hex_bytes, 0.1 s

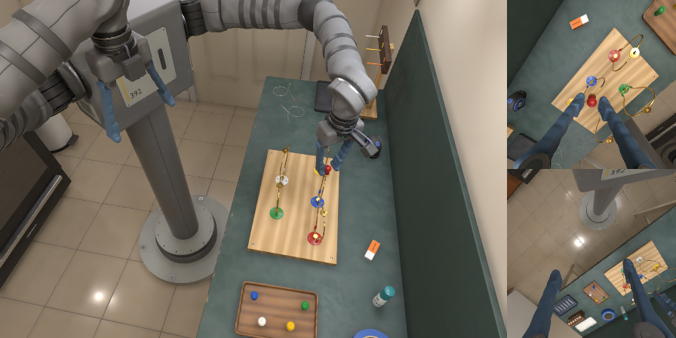R -229 452 487, 0 100 0, 65 0 76, 124. L 202 665 524, 0 100 0, -93 0 -36, 29. Camera 863, 0 79 61, 100 0 0

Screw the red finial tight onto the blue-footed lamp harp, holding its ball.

8008008008008008000007FC7FC7FB7FD7FC56BC4A
